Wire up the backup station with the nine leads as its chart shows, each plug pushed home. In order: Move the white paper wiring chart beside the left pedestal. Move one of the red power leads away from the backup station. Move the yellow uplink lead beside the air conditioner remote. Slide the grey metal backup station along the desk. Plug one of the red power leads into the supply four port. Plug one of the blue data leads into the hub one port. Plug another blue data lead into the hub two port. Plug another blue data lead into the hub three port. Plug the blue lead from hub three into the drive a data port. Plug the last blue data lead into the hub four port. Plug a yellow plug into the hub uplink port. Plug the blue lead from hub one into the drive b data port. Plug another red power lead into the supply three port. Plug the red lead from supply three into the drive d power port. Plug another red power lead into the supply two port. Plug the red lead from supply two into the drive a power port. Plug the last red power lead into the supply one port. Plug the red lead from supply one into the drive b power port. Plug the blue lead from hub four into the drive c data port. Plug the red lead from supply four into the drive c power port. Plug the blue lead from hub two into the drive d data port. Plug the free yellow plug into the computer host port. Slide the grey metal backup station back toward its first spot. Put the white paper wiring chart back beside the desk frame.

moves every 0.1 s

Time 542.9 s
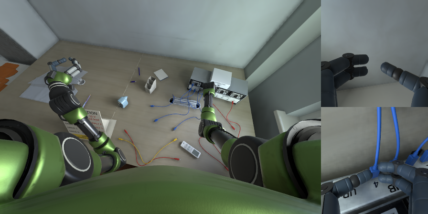C562 R599709398490586551408473527008t500488627i512514630m488513631e568643291 L391586360508487599401489507020t500519629i512482630m488482630e440655253 E500562

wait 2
Rt500506497i500494498m500494497 Lt500503500i500497500m500497500
Rt500500501i500499500m500499500
Rt500498500i500501500m500502500
Rt500497499i500503499m500503499
Rt500497499i500504499m500505499
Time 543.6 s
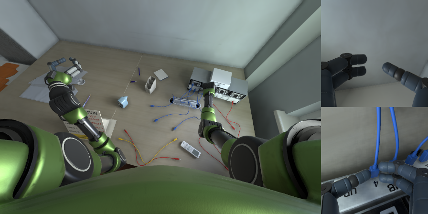C562 R599708398490586551408473527012t500486627i512515630m488515631e568643292 L391586360508487599401489507025t500522629i512480630m488479630e440655253 E500562

Rm500504500
Rt500497501i500502501m500504500
Rt500497501m500502500
R499498497t500497502
R498495492
R495489487
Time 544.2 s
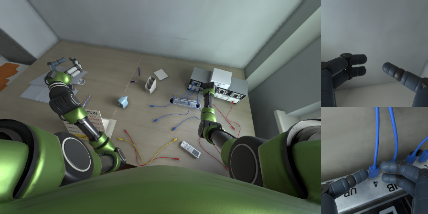C562 R598708397490586551408473527020t500481629i512518630m488519631e567644290 L391586360508487599401489507025t500522629i512479630m488479630e440655253 E500562

R494482483
R493471483
R494459484
R495448487
R497439490501500500500
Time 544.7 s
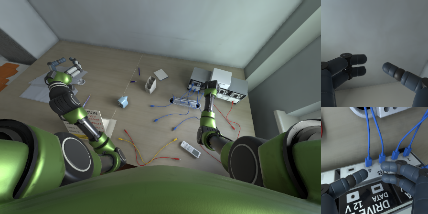C562 R596693390490586551408473528021t500481629i512518630m488519631e565648283 L391586360508487599401489507025t500522629i512479630m488479630e440655253 E500562

R498435490504499499500
R500433487509498498500
R504433482515497497500
R508433477520496496500
R511433474524495495500
